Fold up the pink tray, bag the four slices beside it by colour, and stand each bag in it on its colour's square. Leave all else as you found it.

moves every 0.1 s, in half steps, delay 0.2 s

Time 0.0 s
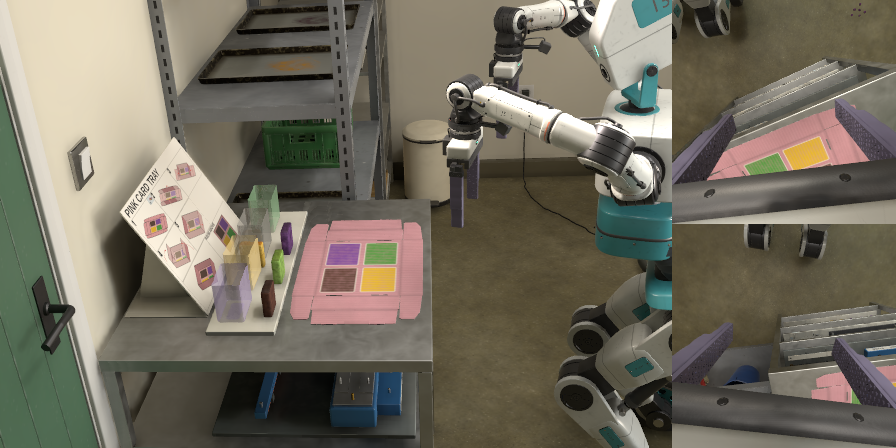C527 R596691740500600500463500407128e650637790 L557702650500600500463500407128e616652607

hold
R500496500 L500496500
R500486500e500484500 L500486500e500486500
R500470500e500468500 L500470500e500468500
R500458500e500458500 L500458500e500458500
R500450500e500458497 L500448500e500454503
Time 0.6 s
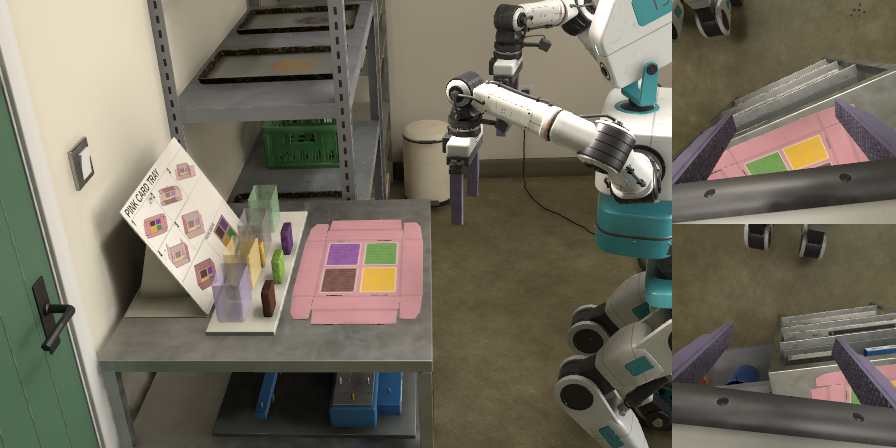C527 R596688740500600500463500407128e650636790 L557699650500600500463500407128e616651607

R500450500e500458497 L500450500e500456503
R500456500e500460500 L500458500e500458500
R500458500e500458500 L500460500e500458500
R500460500e500458500 L500460500e500458500
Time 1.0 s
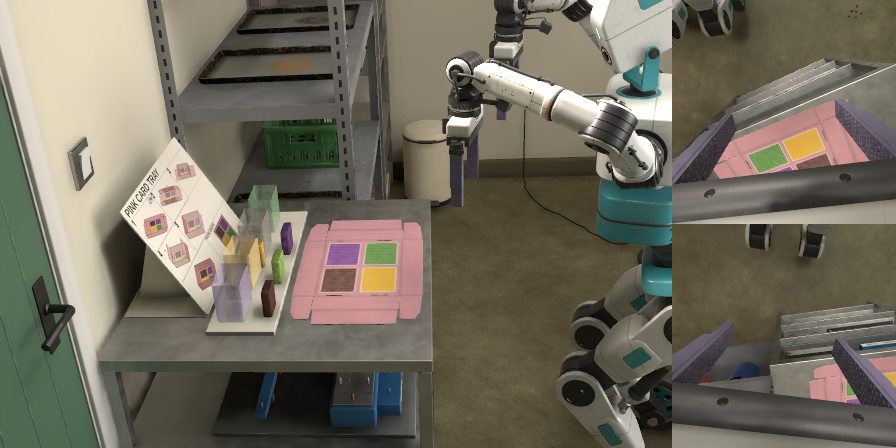C527 R596676740500600500463500407128e650624790 L557688650500600500463500407128e616639608

R500460500e500458500 L500458500e500458500
R500460500e500458500 L500460500e500460500
R500460500e500460500 L500460500e500460500
R500462500e500460500 L500462500e500460500
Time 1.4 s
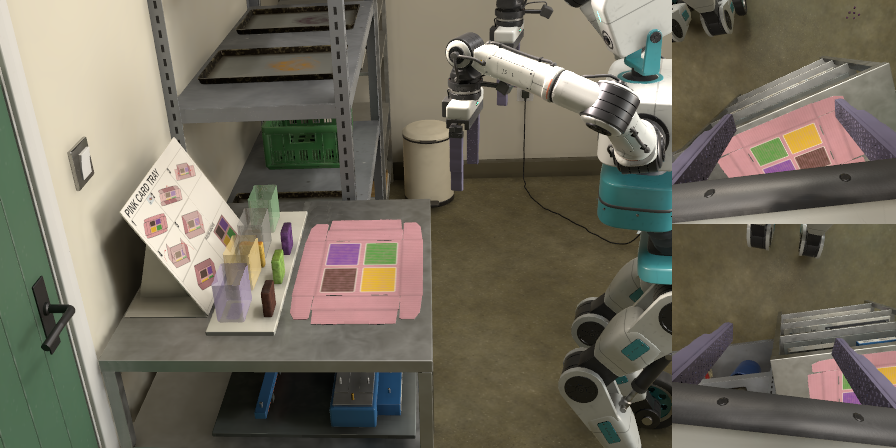C527 R596667740500600500463500407128e650615790 L557678650500600500463500407128e616630608

R500466500e500460503 L500466500e500462497
R500478500e498466504 L500478500e499470496
R500492500 L500492500
hold
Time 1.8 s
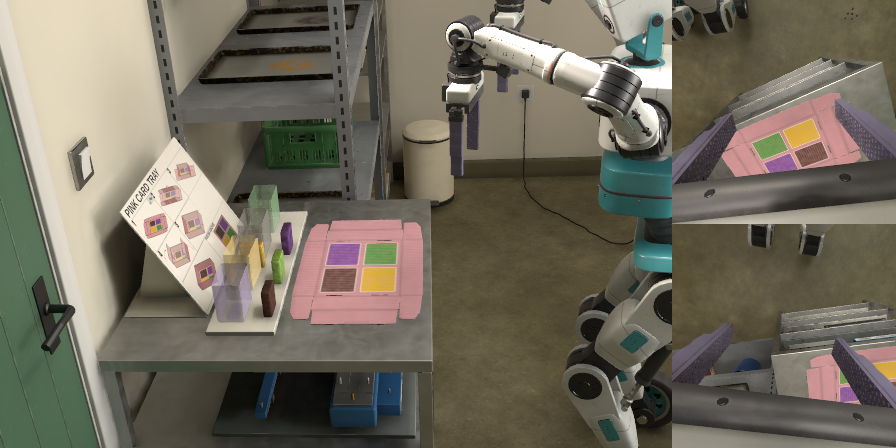C527 R596660739500600500463500407128e650608790 L557672650500600500463500407128e616623607

hold
hold
hold
R500498500 L500498500 B500500501
B500500505
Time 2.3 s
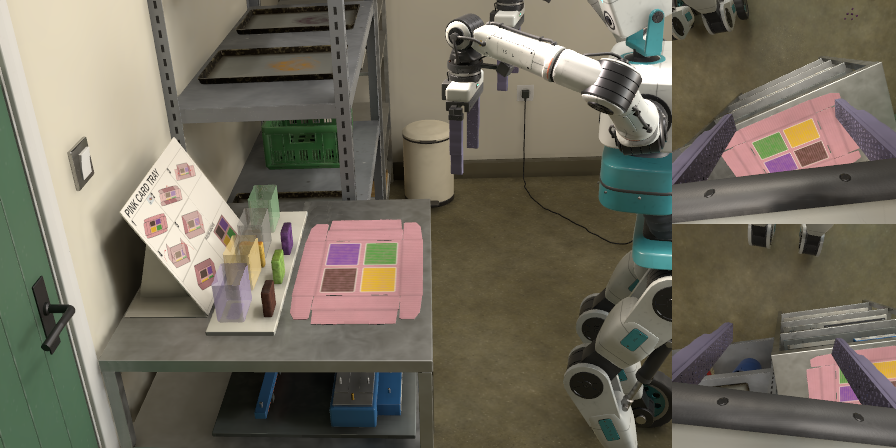C527 R596660739500600500463500407128e650606790 L557671650500600500463500407128e616622607

B500500514
B500500524
L500500497 B500500533
R500500497 B500500542
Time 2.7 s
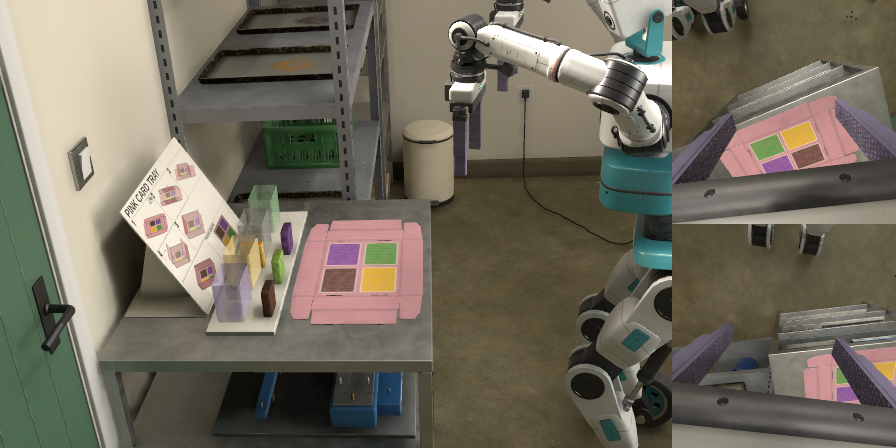C527 R595660737500600500466500406128e648606789 L559671647500600500466500406128e618621606

L501500499 B500500550
B500500557
L501500499 B500500563
B500500569
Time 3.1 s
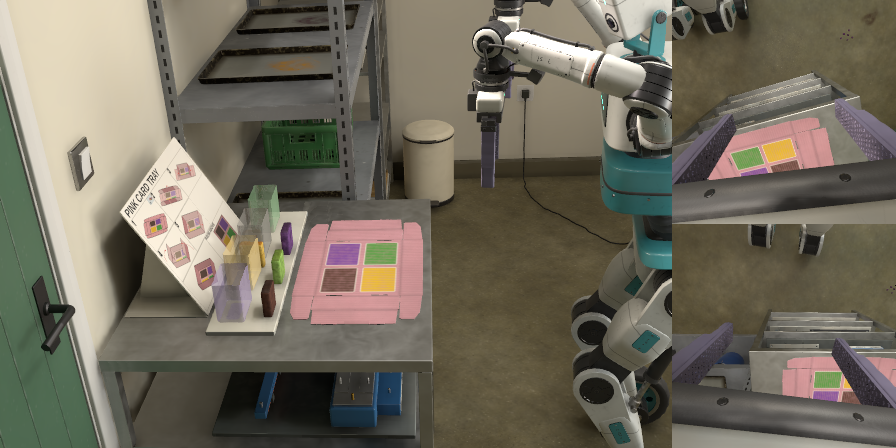C527 R593660724500600500479500402128e639606784 L569671630500600500479500402128e631622598

L501500499 B500500574
B500500577
B500500579
B500500580
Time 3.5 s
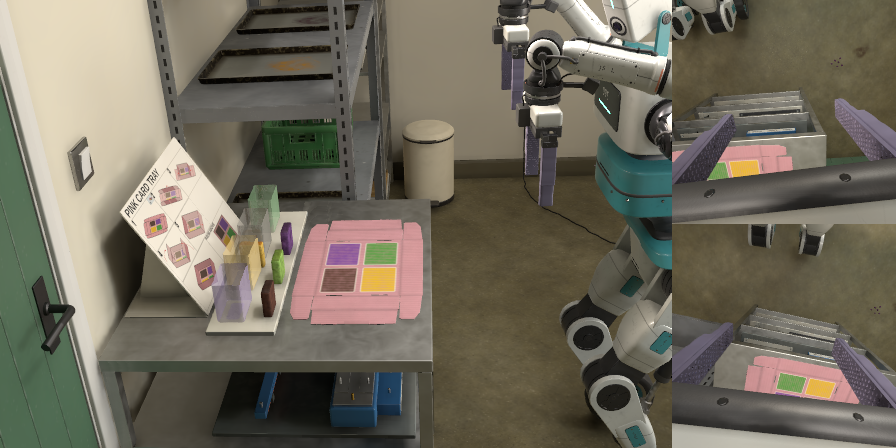C527 R592660704500600500500500400128e625606773 L589671607500600500500500400128e656622589

B500500580
B500500579
B500500577
B500500574
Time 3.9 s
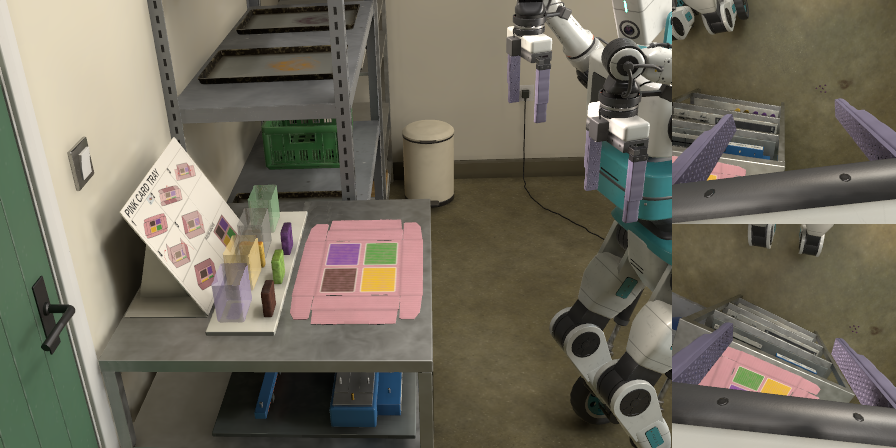C527 R597660679500600500527500404128e609606752 L621671585500600500527500404128e694622586

B500500569
B500500564
B500500557
B500500550
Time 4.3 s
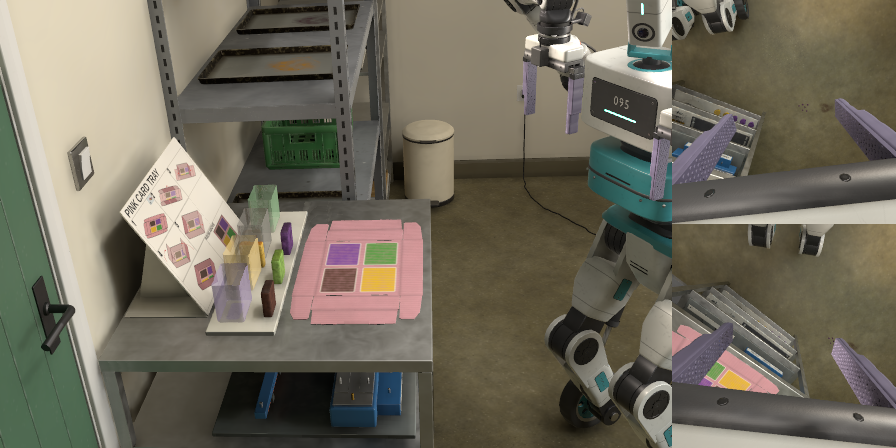C527 R606660661500600500547500412128e602606735 L649671574500600500547500412128e720622591

B500500542
B500500534
L497500500 B500500525
B500500515
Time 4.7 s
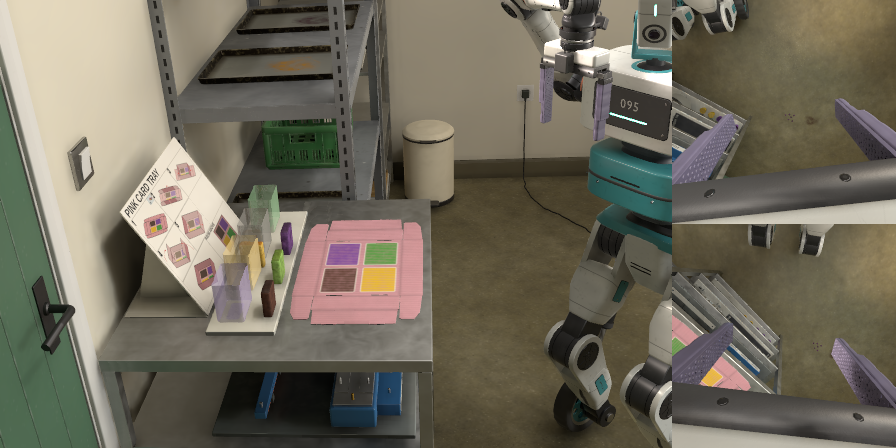C527 R613660651500600500559500419128e600606724 L668671570500600500558500419128e736622597

R499500501 L496498501 B501500506
B507500501
R497500500 B517500499
B530500500
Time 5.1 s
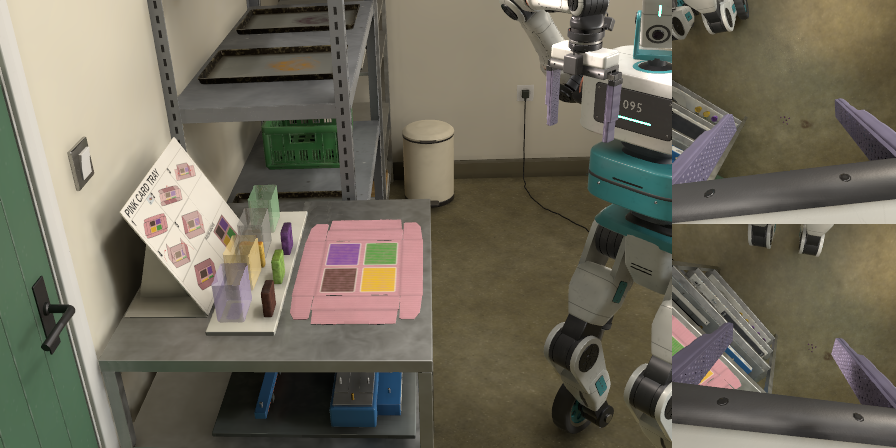C527 R614660649500600500561500421128e598606721 L671671570500600500561500421128e738621598

L497504497 B542500500
B552500500
B558500500
L499500499 B562500500
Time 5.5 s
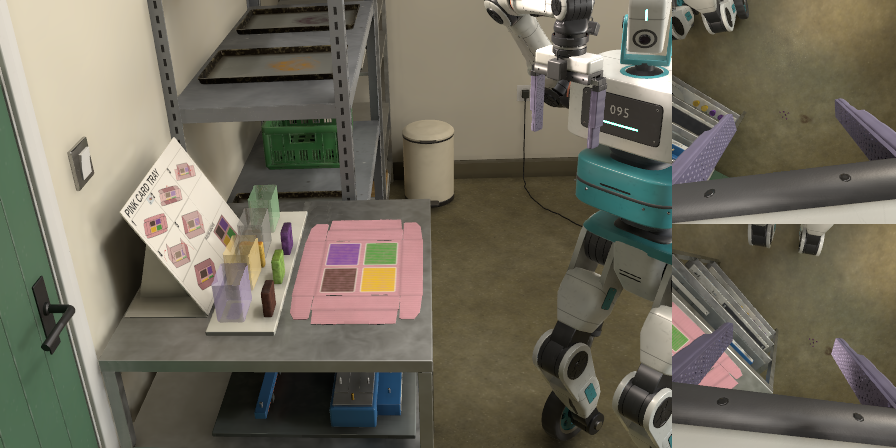C527 R601660639500600500561500421128e585606711 L657671559500600500561500420128e724622588

B563500500
B562500500
B558500500
B551500500
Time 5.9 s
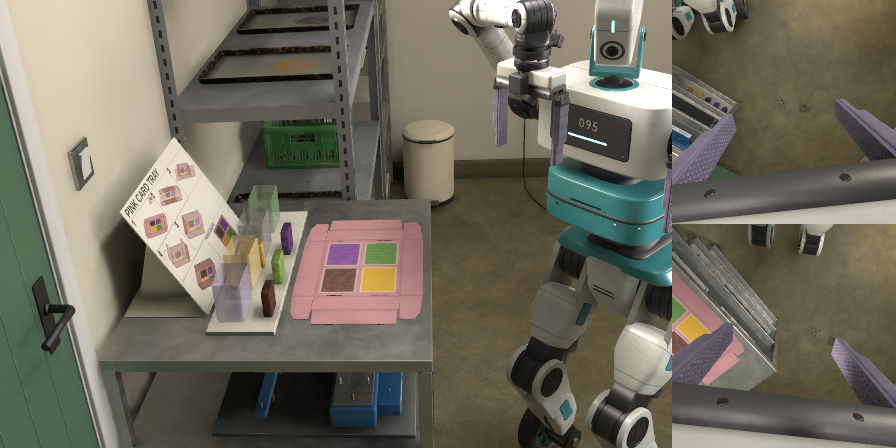C527 R578660622500600500561500420128e563606694 L635671543500600500561500420128e702622571

B541500500
B531500500
B519500500
B507500499
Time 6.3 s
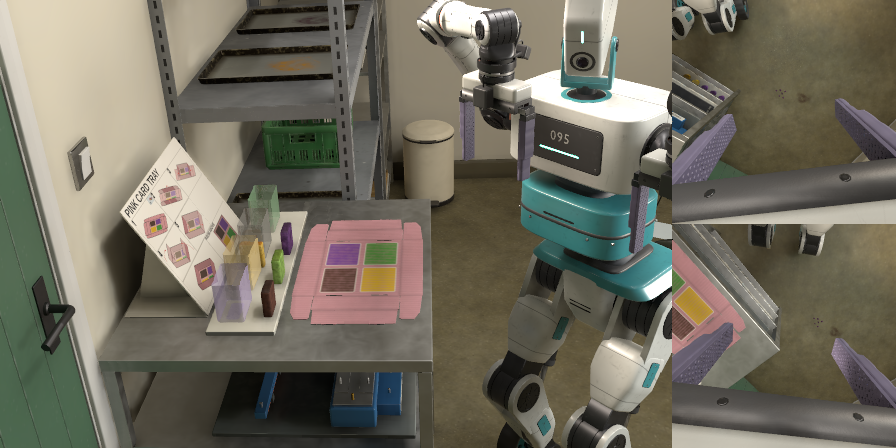C527 R563660610500600500561500421128e548606683 L620671531500600500561500420128e687621559

B502500493
B503500483
B506500470
R494502500 B509500459
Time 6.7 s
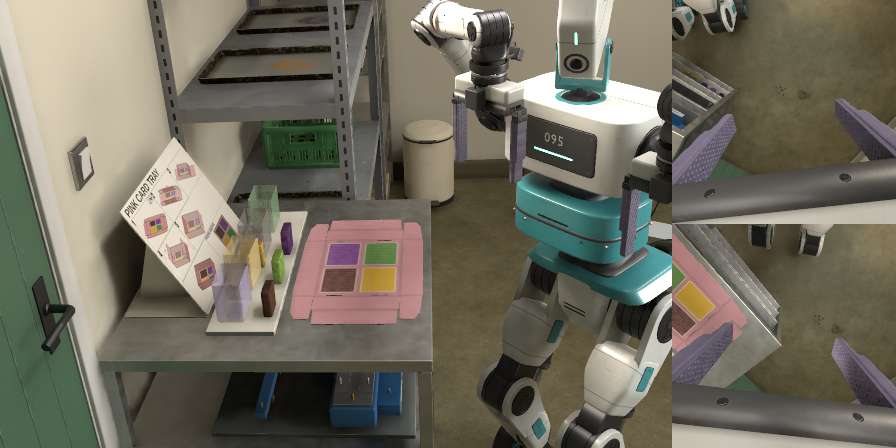C527 R561660610500600500560500420128e546606682 L617671530500600500559500420128e685621558

L497500500 B512499449
B514499441
L496500501 B516499434
B517499429
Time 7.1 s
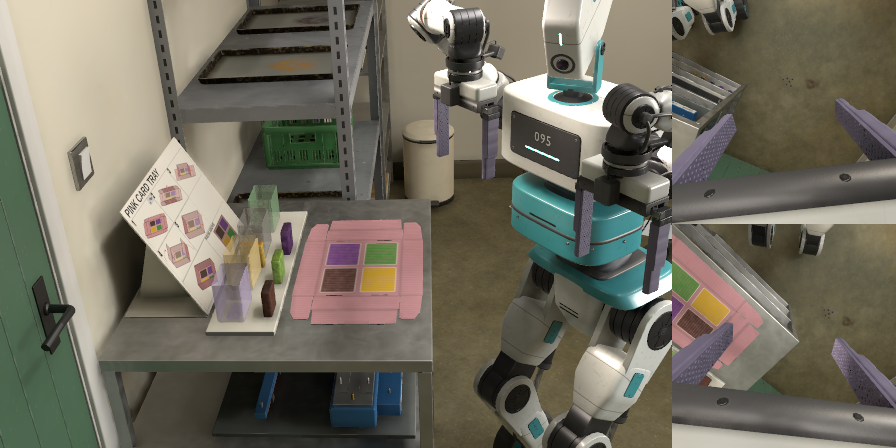C527 R548660620500600500546500411128e545606693 L590671531500600500546500411128e661621548

B517499425
B517499423
B517499423
B517499426
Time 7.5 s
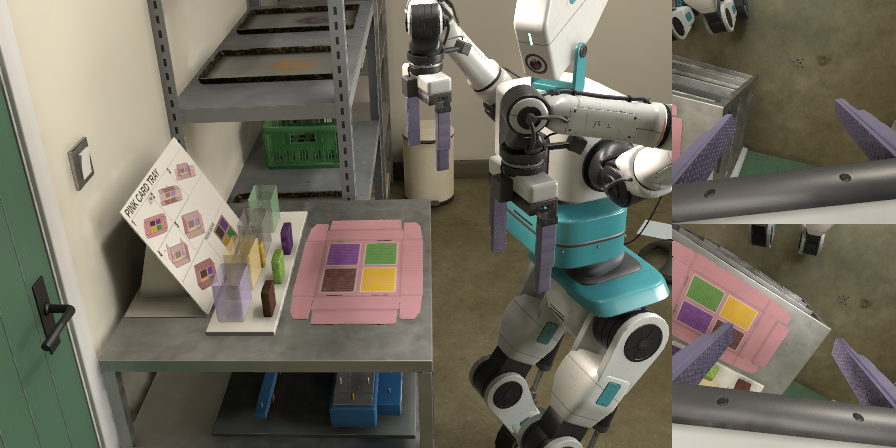C527 R532660636500600500525500403128e545606709 L553671541500600500525500403128e626621541

B516499430
L500500500 B515499436
B513499443
B511499452
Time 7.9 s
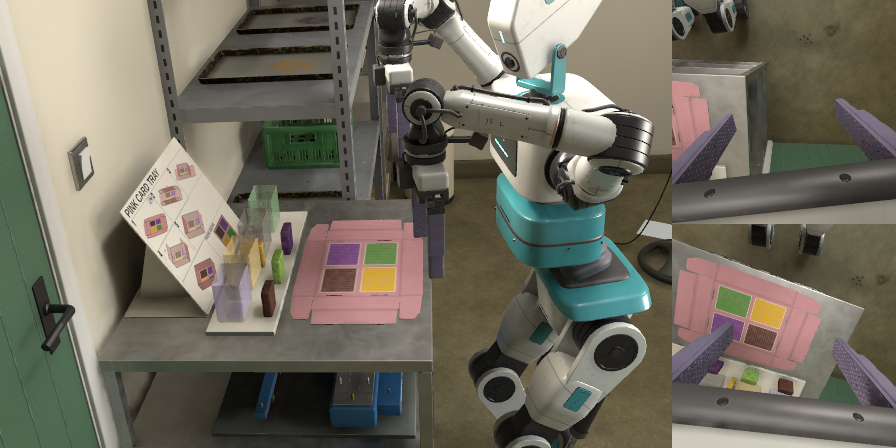C527 R522660653500600500506500400128e548606720 L524671555500600500506500400128e599621541

L501500499 B508500461
B506500472
L503500497 B504500485
R500500497 L503500497
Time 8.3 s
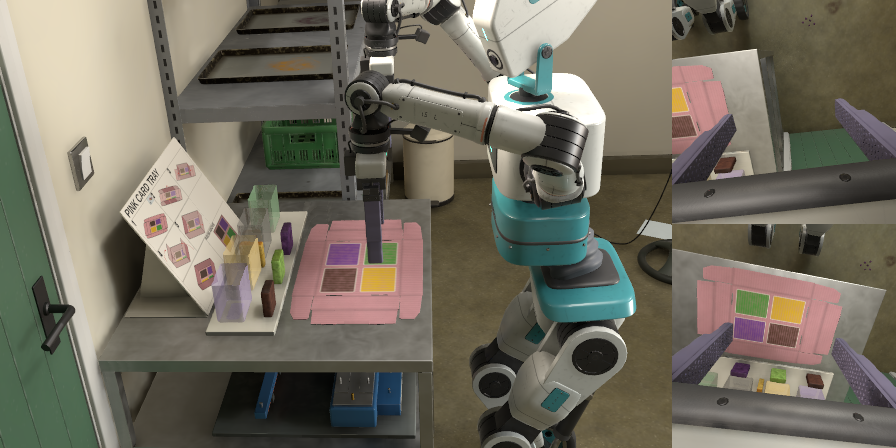C527 R516660666500600500491500400128e553606730 L504671570500600500491500400128e573621545

hold
hold
hold
hold
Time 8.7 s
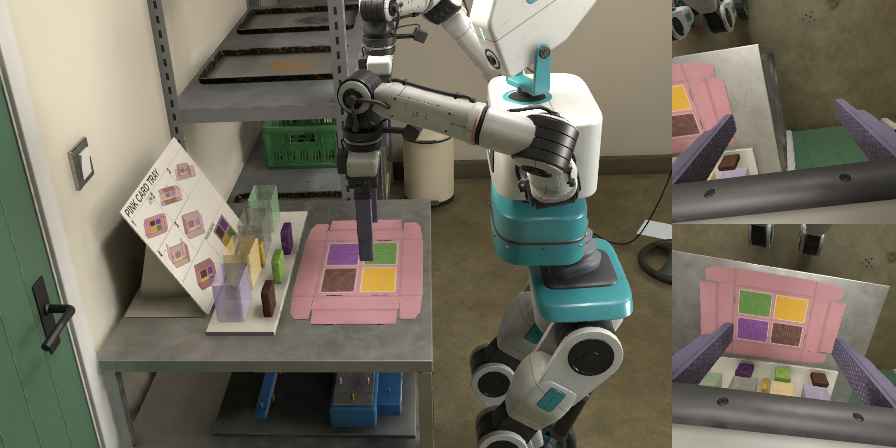C527 R516660667500600500491500400128e553606730 L503671570500600500491500400128e572621545

hold
L501500499
L503502494501496501500
L505502490504494502500
L506504486506492503500e514510489
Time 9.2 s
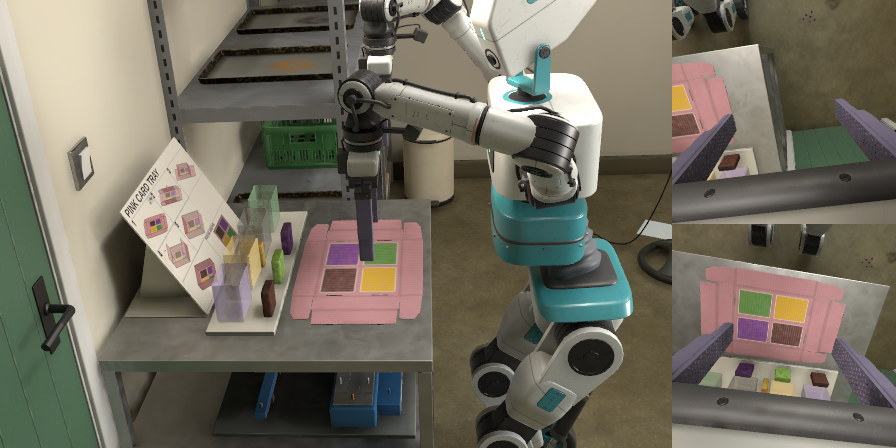C527 R516660667500600500491500400128e553606730 L503671570500600500490500400128e572622545

L508506482506488503500e520512486
L509508480508486503500e523516484
L510512479510484505500e526522481
L512516478511484503500e526528478
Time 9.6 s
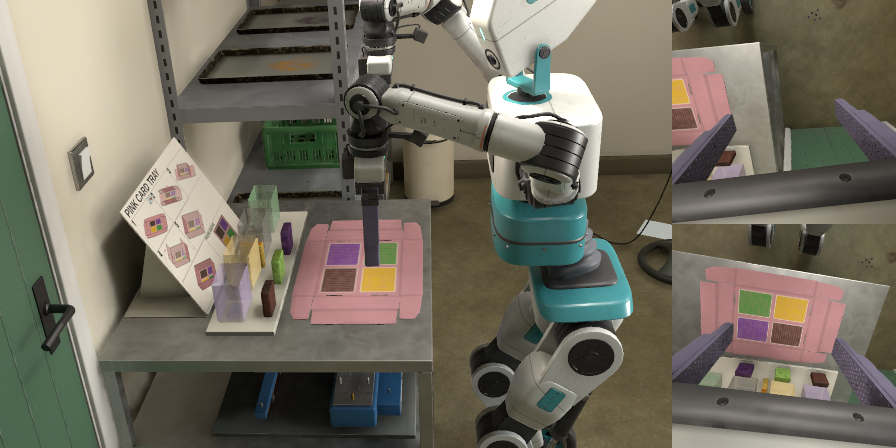C527 R516660667500600500491500400128e553606730 L505672566498600504499504400128e577625542

L512520481514482503500e526534475
L510524485514482503500e526538475
L509528492517482503500e525544477
L507530499520482503500e520548478
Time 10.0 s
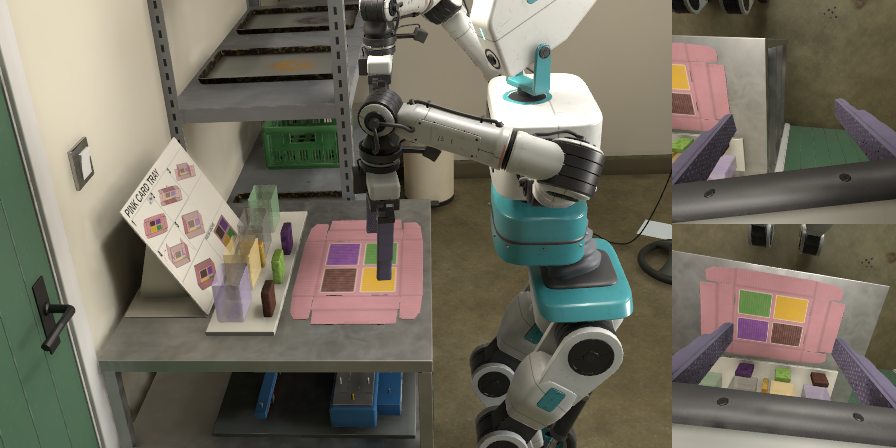C527 R516660667500600500491500400128e553606730 L507676562493599514511514402128e583633536

L506534506521484502500e515554478
L500536514523486501500
L495536527523490501500
L490536539524492499500e495564486
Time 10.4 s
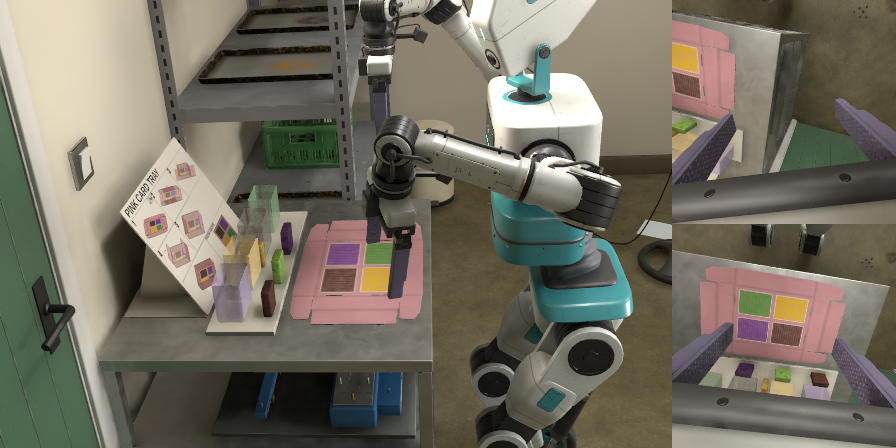C527 R516660667500600500491500400128e553606730 L509683562488595527523529407128e586645531

L487534551523494498500e485562490
L483536558521498496500e472562494
L481536562520502495500e462560498
L481538567517506495500e455560502
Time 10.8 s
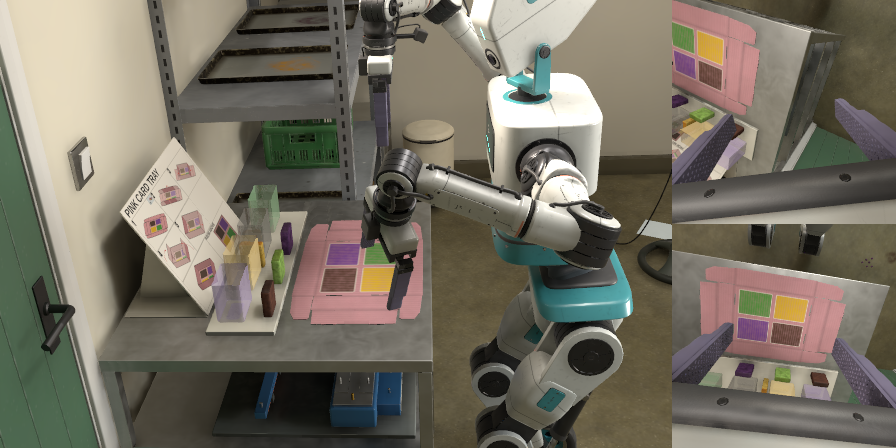C527 R516660667500600500491500400128e553606730 L507690570487590541528544414128e585655529

Re501498499 L478538573513510493500e445552508
L477536577510514493500e436540514
L475532590506518494500e422530522
L479528589500518494500e423518526
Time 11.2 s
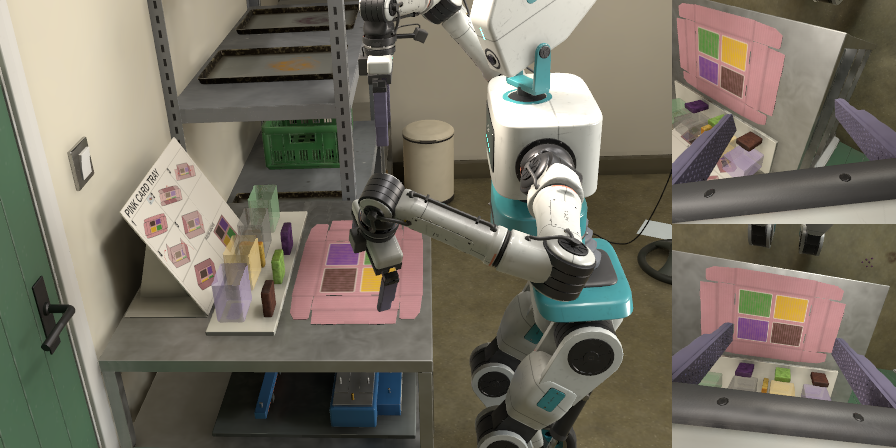C527 R516660667500600500491500400128e553606730 L502699586493584554527553420128e572670531

L486520582496518496500e430506528
L489514579492520497500e428494532
L491512575489520500500e431482535
L491510566484518501500e437472535
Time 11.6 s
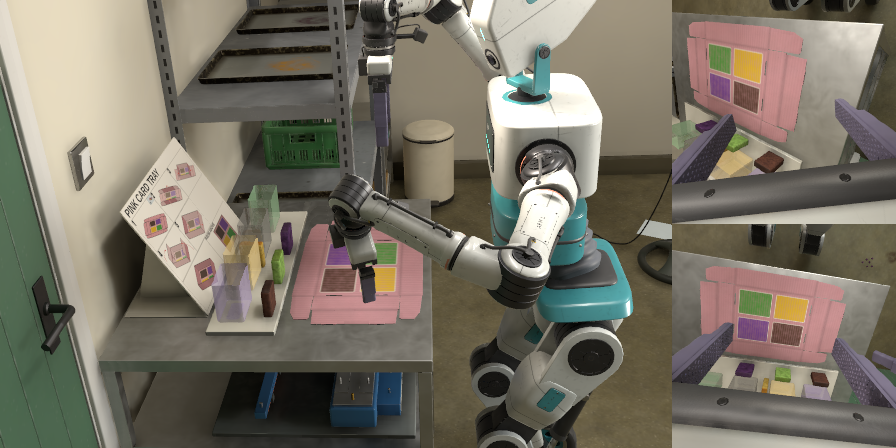C527 R516660667500600500491500400128e553606730 L498704605505585553517552416128e555672537

L494508558482516504500e442466535
Re500496500 L494506549480514505500e449462537
L493506539479514506500e457454538
L494504528476512506500e462452539
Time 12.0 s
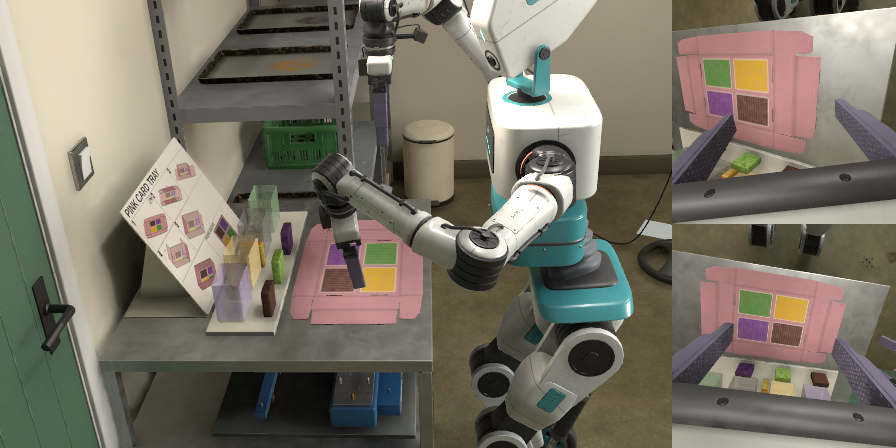C527 R516660667500600500491500400128e553606730 L496706618511590543506542410128e545667543

L491500520477510508500e468456536
L490498512477508508500e475456532
L491498505479506506500e481452532
L490498501480504508500e486454529
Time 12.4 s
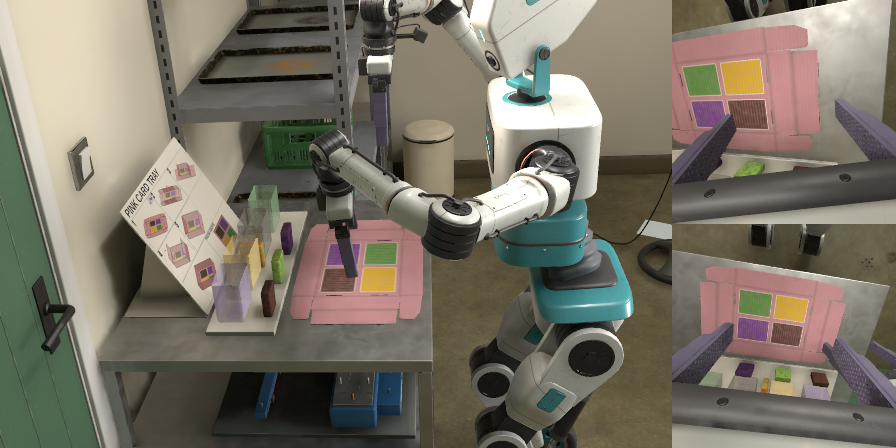C527 R516660667500600500491500400128e553606730 L494707625509597523494523403128e534654553

L490496498481502509500e491460525
L492496497484502509500e495468518
L493496496487502507500e497472517
L492496494490500504500e498474516
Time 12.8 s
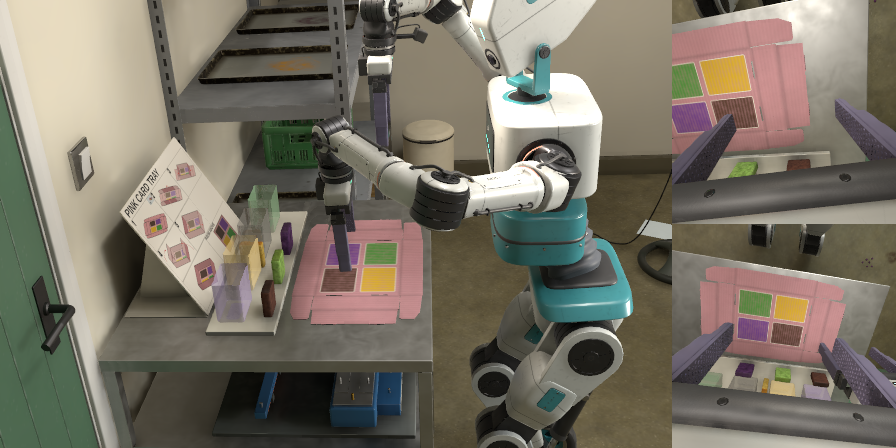C527 R516660667500600500491500400128e553606730 L492706625504600509491509401128e533647558

L493496496493500504500
hold
hold
R501544504500500503496 L482520533499500499482
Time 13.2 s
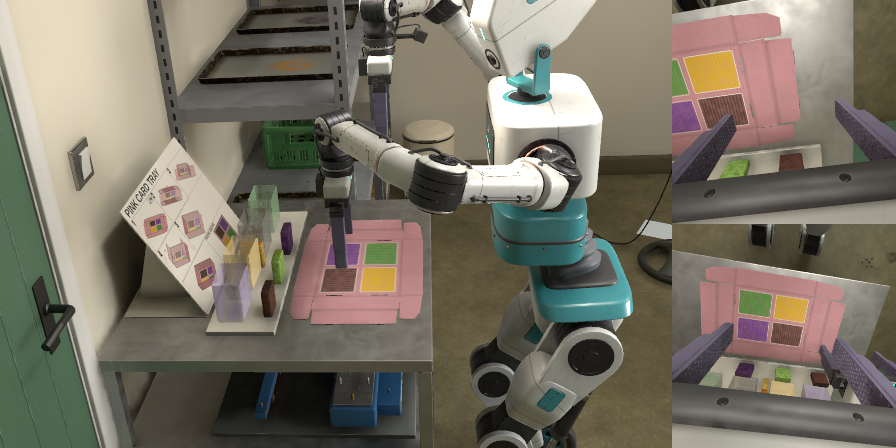C527 R516660667500600500491500400128e553606730 L491706624500600501490501400128e532642561

R503588511501500504491 L466538568499500499465
R501608518501500504500 L458548584
R502606517498500504487e488516531 L460546582500500503460
R504602513500500506500 L461546578500500503477
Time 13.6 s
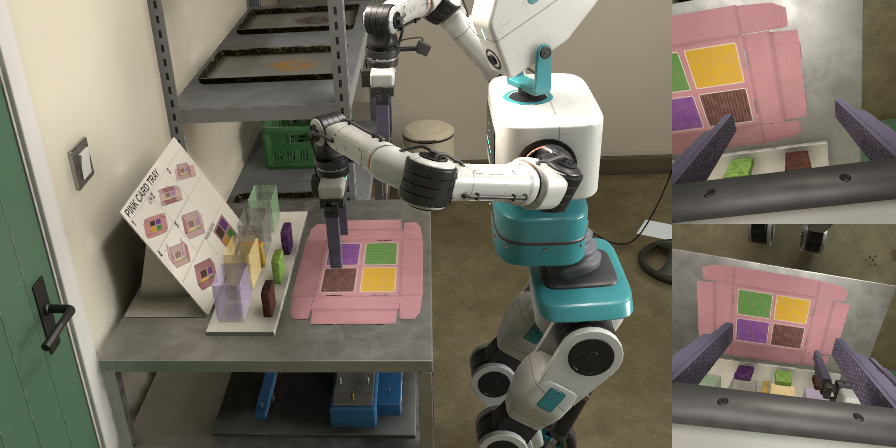C527 R516672668498600501491501400126e551609736 L486711633501600500490500400109e524644572

R505602514500502506495 L461546581501500501479e467518584
R502604514 L458548581e471522588
R502604514501500504496 L460550580501500501492e475530590
R504602513500500506500 L463554577
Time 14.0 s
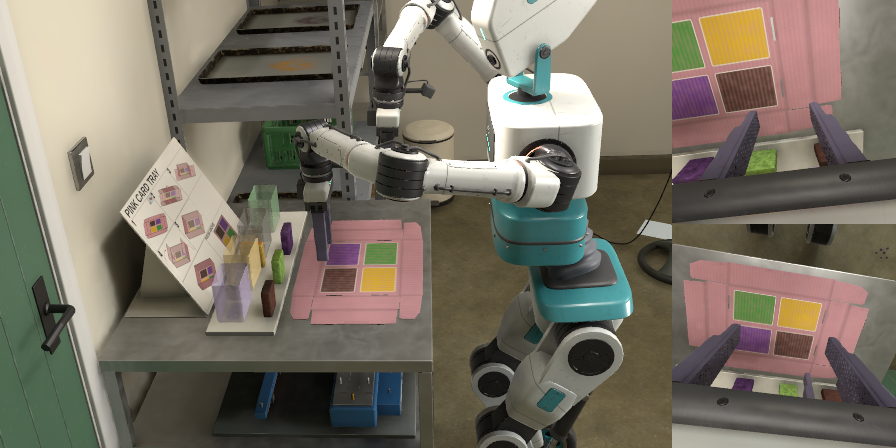C527 R517695671494600501490500401110e548613739 L477721651501600499490499400059e517649591

R505602514500500506500 L464558573
R504602516e478524485 L464564570
R504602513500500503500 L467566561
R504602513 L479542536
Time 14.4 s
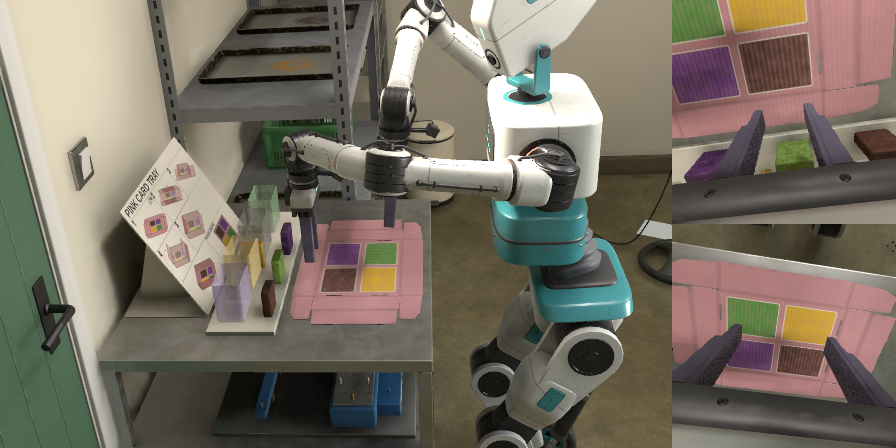C527 R518718675491600501490500401106e543618737 L469733667501600499490500400051e514658611

R505596511499500501497
R504558507
R501518504
R499500501
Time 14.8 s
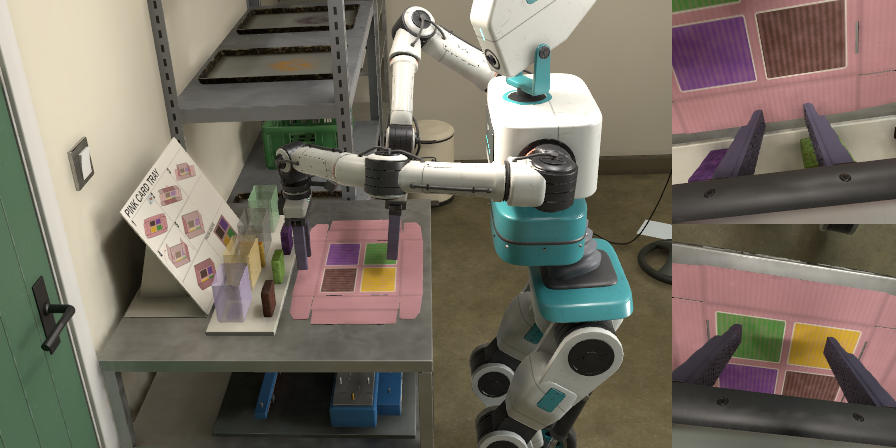C527 R518738677490599501490500401106e538624734 L466741674500600500490500400051e514663618

hold
R500500500
hold
hold
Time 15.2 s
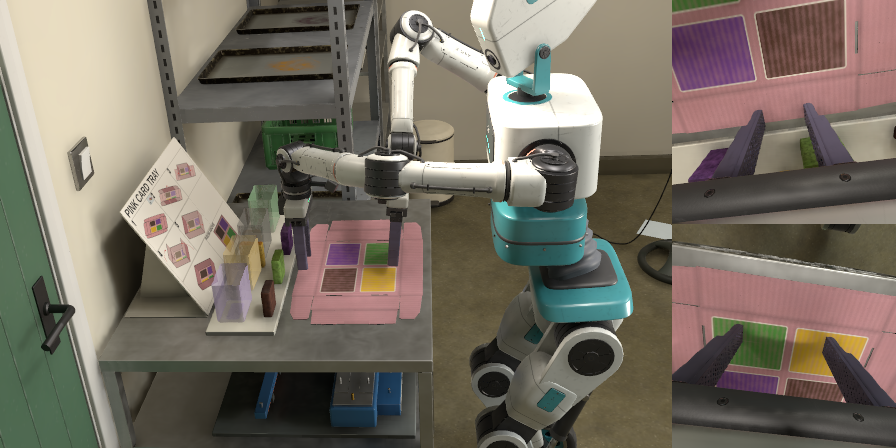C527 R519740678490599500490499401103e537625734 L466741674500600500490500400051e514663618

R500502500 L500522500
R500504500 L499542499
R499504499 L499540499
R499504499 L499526499
R500504500 L501512499
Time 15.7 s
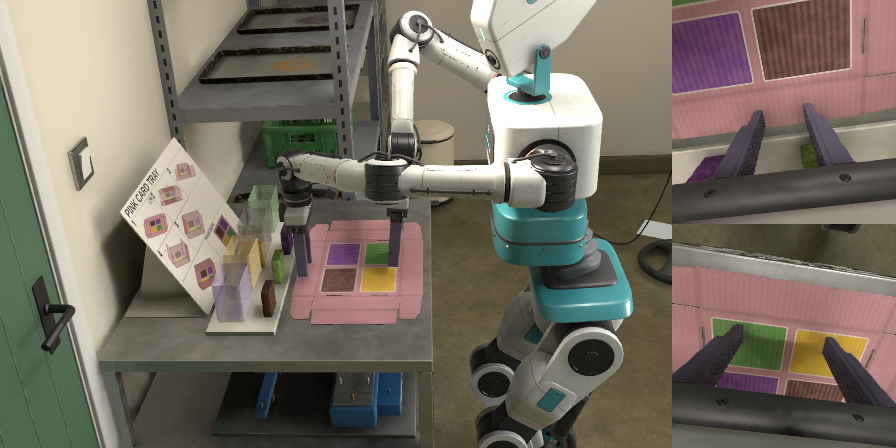C527 R519741678490599500490499401103e537625733 L465746674500600500490500400051e514665618

R499506501 L504510499
R497506500 L517510498499500499500
R499506499 L530510497e499490482
L541510494e496488473
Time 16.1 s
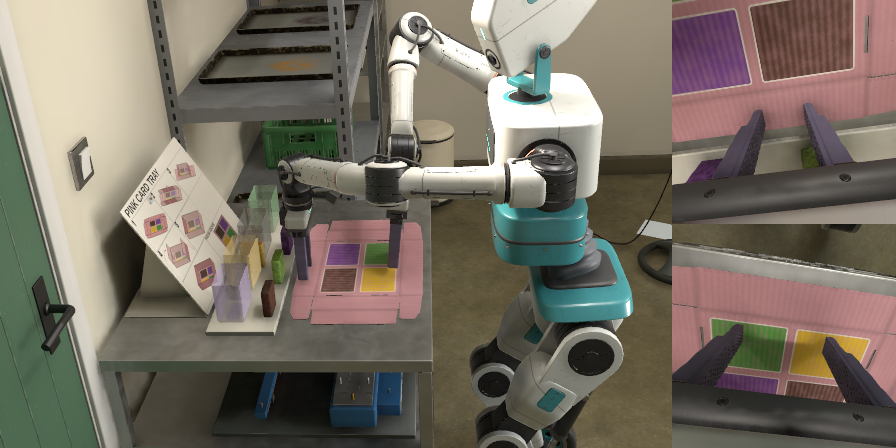C527 R518742677490599500490499401103e536626733 L466747674499600500490500400051e514666617

R500504500e502498490 L543510493e498488472
R500504500e500498492 L531510495
R499504499 L516508496
R499506501 L506500497
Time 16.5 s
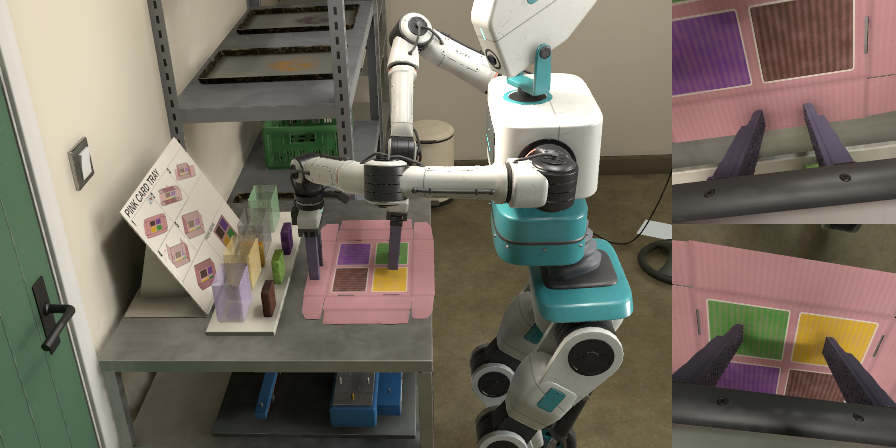C527 R518743677490599501490500401103e536626732 L473747673499600500490500401051e513663612

R499506501 L497490500
R500504500 L469486502500496500500
R500504500 L443490504500492500500
R500506500 L446504504
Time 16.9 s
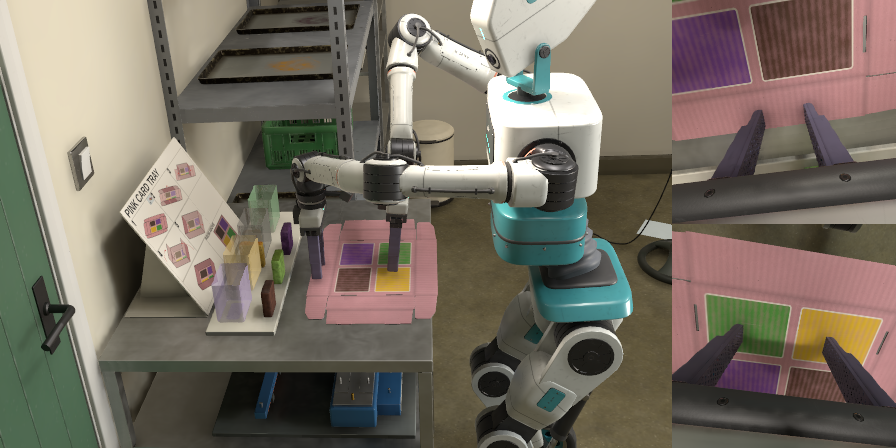C527 R518744677490599500490499401103e536626731 L473746673500600500490500400051e513663612

R500506500 L460512505500496500500
R499504499 L477516502
R499504499 L493518501499498501500
hold
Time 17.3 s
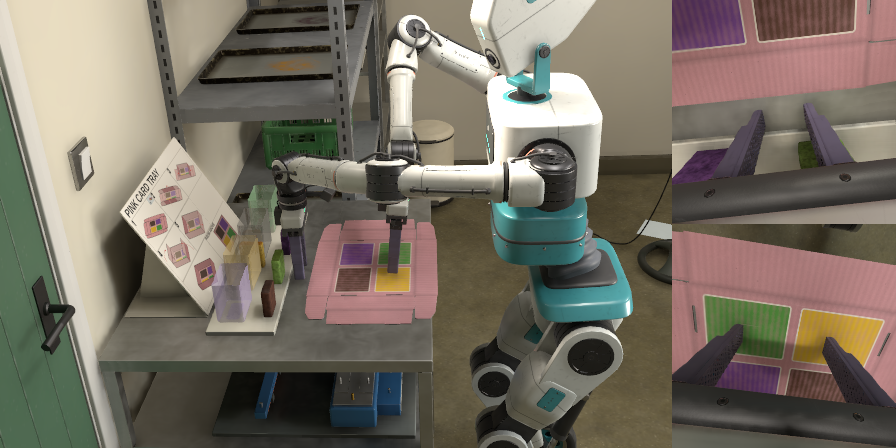C527 R518745677490599500490499401103e536627731 L462747674501600500495500400051e515667621

L500510500
hold
hold
R499516501 L513508499500500500500
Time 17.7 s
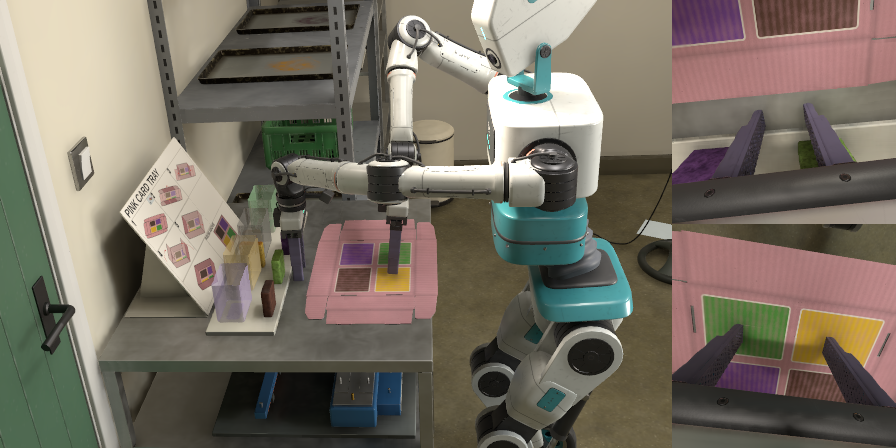C527 R518745677490599500490499401103e535627731 L462748674500600500495500400051e515668622

R500530503 L527506499
R499522501 L534504498
R496518501500500500500 L531504498
R493518501 L517504498494500500500
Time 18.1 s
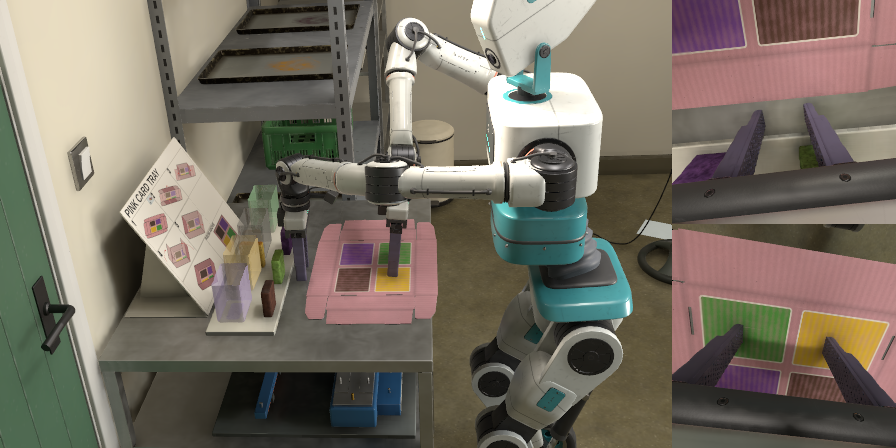C527 R518747677489599501490500401103e535628730 L466748674499600500495500400051e514666618

R491518503 L516502499489500497500
L516500499482500495500
R489518503 L516498502476500495500
L516498502482510495500
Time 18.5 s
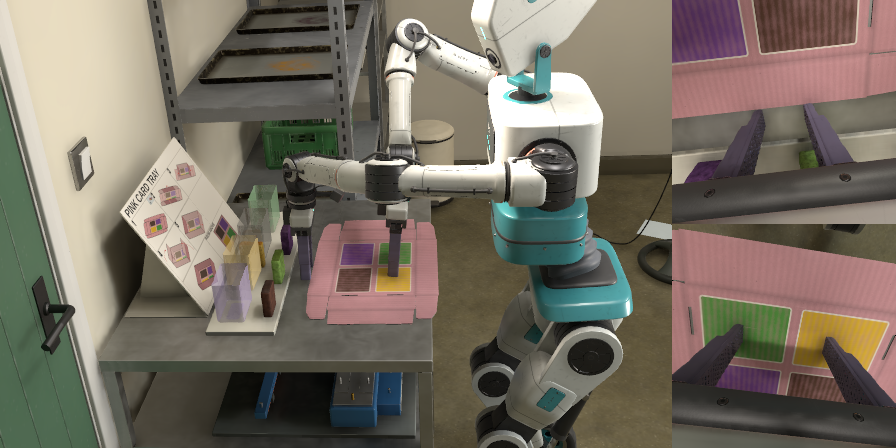C527 R518747677491600501490500400103e534629730 L466747673497600495495495400051e514666618

L514502503496518496500e503492509
L516498502509514492500
L520490501516506488500
L525484501516502485500
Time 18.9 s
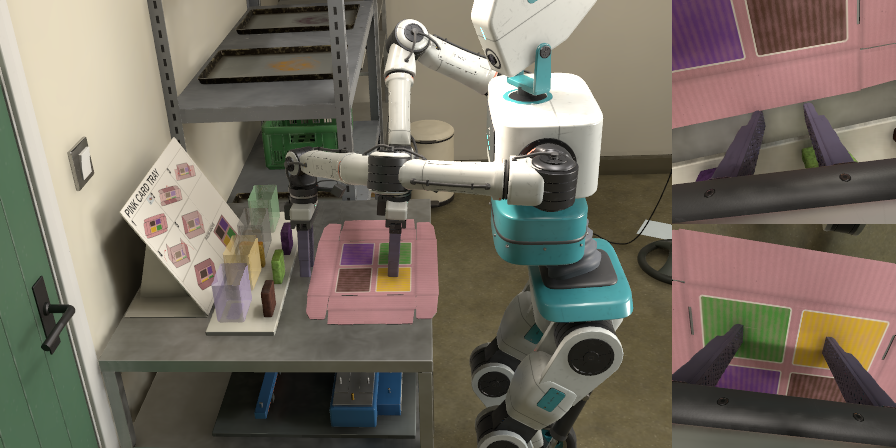C527 R518747677492600501490500400103e534629731 L467746673496599489488489401051e515664623

L533482499513500482500
R491516503 L540480498506500480500
L548480498501500477500
L555488497496500476500
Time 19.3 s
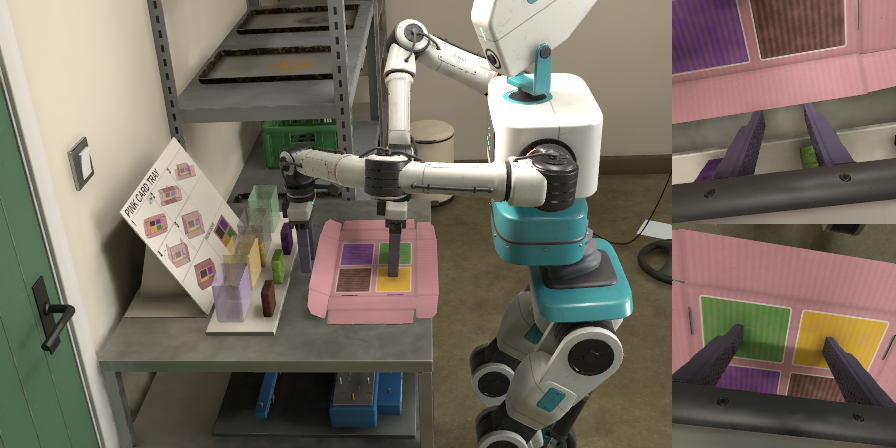C527 R518747677491600501490500400103e534629731 L469741673503600499490500400051e514662616

R493518501 L560496496496502476500
R494518503 L554502496496502479500
R496518501 L548508496498500480500
L545518496498500483500
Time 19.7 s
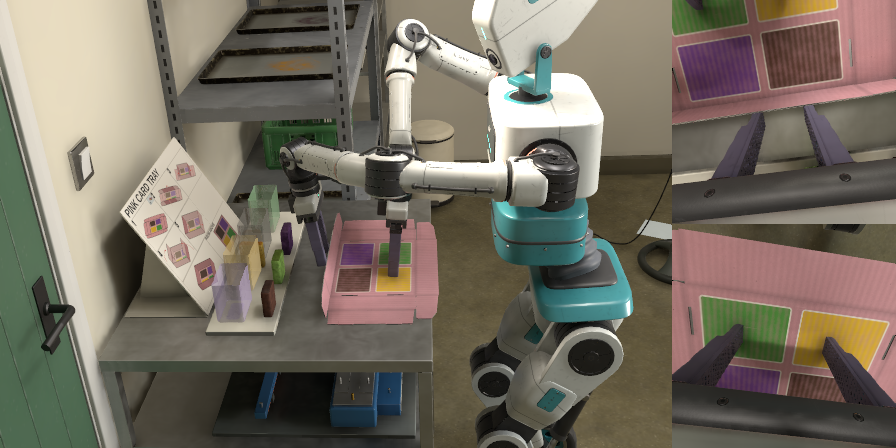C527 R518747677491600501490500400103e534629731 L479738672516599498490500400051e514662616

L540528495498500486500e500514494
L533534497e500512489
L523534498501502499500e498508486
L516528499e499508490
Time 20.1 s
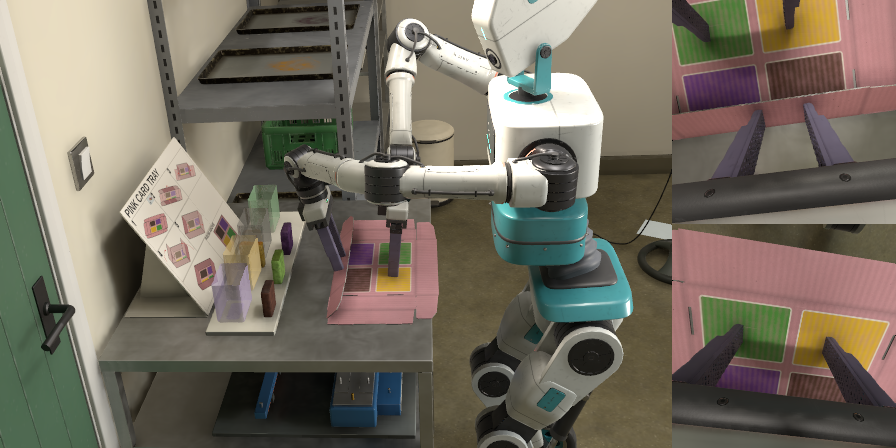C527 R518747677490600501490500400103e534629730 L487742672526597497491499400051e514665615

hold
hold
hold
hold
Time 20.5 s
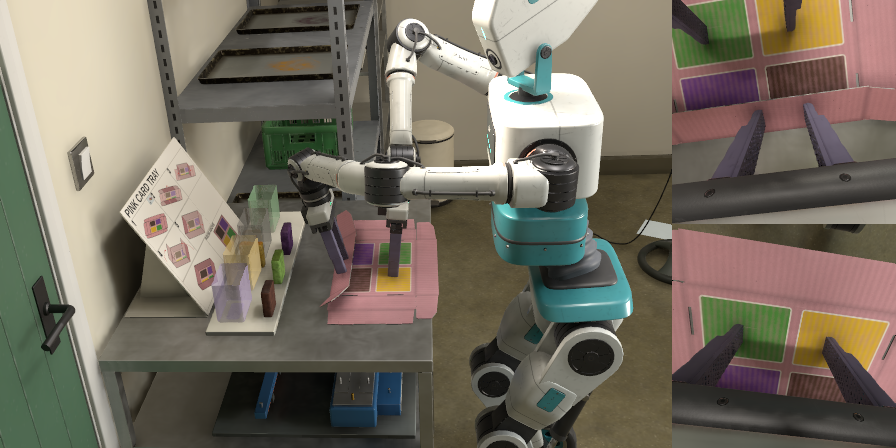C527 R518747677490600501490500400103e534629730 L488743672525597498491500400051e513665613

hold
hold
hold
L496496498499502499500
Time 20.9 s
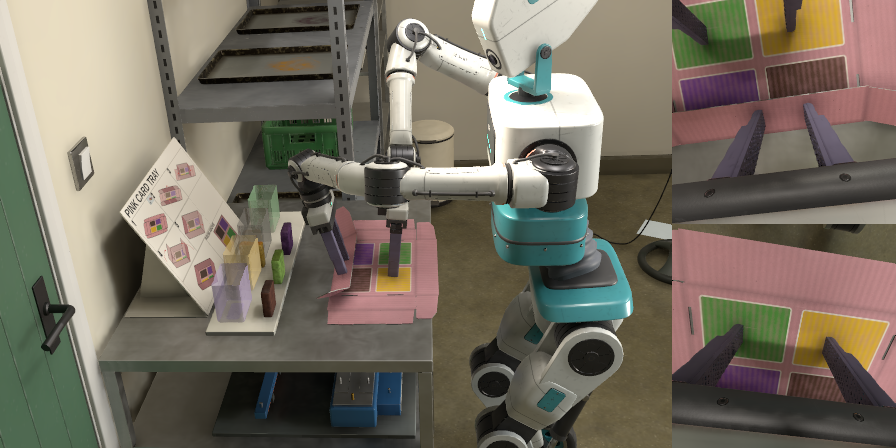C527 R518747677490600501490500400103e535629730 L488744672525597497491500400051e513665613

L482474498500502500500
L459464500501500507500
L443464504502500514500
L450456506501500516500
